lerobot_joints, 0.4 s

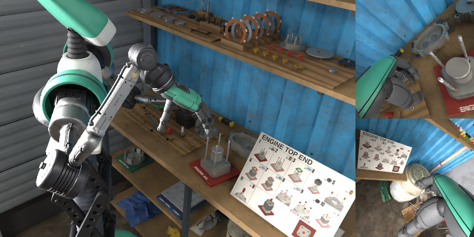R joints -5 82 58 115 92 -107 19, 316 -424 566, 0 1 -100, 100 1 0, 96, tips 15 -12 123, 21 106 124, 4 106 125, -13 107 122, -28 104 102. L joints 28 17 -41 101 -7 -100 69, 495 133 174, 1 4 -100, -82 -57 -3, 25, tips 15 -27 125, 24 -67 125, 7 -67 126, -10 -40 66, -21 -39 59. Torso joints 445. Base. Camera 194 -1149 1038, 12 84 -52, 99 -12 5
{"right_j1.pos": -5.2, "right_j2.pos": 81.5, "right_j3.pos": 58.2, "right_j4.pos": 115.2, "right_j5.pos": 91.5, "right_j6.pos": -106.7, "right_j7.pos": 18.7, "right_grip.pos": 100, "right_thumb_x.pos": 15.0, "right_thumb_y.pos": -12.0, "right_thumb_z.pos": 123.1, "right_index_x.pos": 21.1, "right_index_y.pos": 105.6, "right_index_z.pos": 124.2, "right_middle_x.pos": 4.0, "right_middle_y.pos": 106.3, "right_middle_z.pos": 125.3, "right_ring_x.pos": -12.5, "right_ring_y.pos": 106.7, "right_ring_z.pos": 121.6, "right_little_x.pos": -28.2, "right_little_y.pos": 104.4, "right_little_z.pos": 102.2, "left_j1.pos": 27.8, "left_j2.pos": 17.5, "left_j3.pos": -40.5, "left_j4.pos": 100.7, "left_j5.pos": -6.8, "left_j6.pos": -100.2, "left_j7.pos": 68.9, "left_grip.pos": 26, "left_thumb_x.pos": 15.0, "left_thumb_y.pos": -26.7, "left_thumb_z.pos": 124.8, "left_index_x.pos": 24.0, "left_index_y.pos": -67.2, "left_index_z.pos": 125.4, "left_middle_x.pos": 6.7, "left_middle_y.pos": -67.0, "left_middle_z.pos": 125.5, "left_ring_x.pos": -9.8, "left_ring_y.pos": -40.3, "left_ring_z.pos": 65.7, "left_little_x.pos": -21.0, "left_little_y.pos": -39.1, "left_little_z.pos": 59.5, "t1.pos": 445.2, "forward.pos": 0.0, "left.pos": 0.0, "turn_left.pos": 0.0}

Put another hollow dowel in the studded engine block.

{"right_j1.pos": -5.2, "right_j2.pos": 81.4, "right_j3.pos": 58.2, "right_j4.pos": 115.3, "right_j5.pos": 91.4, "right_j6.pos": -106.7, "right_j7.pos": 18.6, "right_grip.pos": 100, "right_thumb_x.pos": 14.9, "right_thumb_y.pos": -12.0, "right_thumb_z.pos": 123.1, "right_index_x.pos": 21.1, "right_index_y.pos": 105.6, "right_index_z.pos": 124.3, "right_middle_x.pos": 3.9, "right_middle_y.pos": 106.3, "right_middle_z.pos": 125.3, "right_ring_x.pos": -12.6, "right_ring_y.pos": 106.7, "right_ring_z.pos": 121.6, "right_little_x.pos": -28.2, "right_little_y.pos": 104.3, "right_little_z.pos": 102.2, "left_j1.pos": 16.5, "left_j2.pos": 29.3, "left_j3.pos": -35.7, "left_j4.pos": 103.4, "left_j5.pos": -2.4, "left_j6.pos": -87.7, "left_j7.pos": 70.5, "left_grip.pos": 27, "left_thumb_x.pos": 15.1, "left_thumb_y.pos": -26.9, "left_thumb_z.pos": 124.8, "left_index_x.pos": 24.2, "left_index_y.pos": -66.9, "left_index_z.pos": 125.4, "left_middle_x.pos": 6.7, "left_middle_y.pos": -66.6, "left_middle_z.pos": 125.5, "left_ring_x.pos": -9.8, "left_ring_y.pos": -40.2, "left_ring_z.pos": 65.8, "left_little_x.pos": -20.7, "left_little_y.pos": -39.2, "left_little_z.pos": 59.5, "t1.pos": 446.0, "forward.pos": 0.0, "left.pos": 0.0, "turn_left.pos": 0.0}
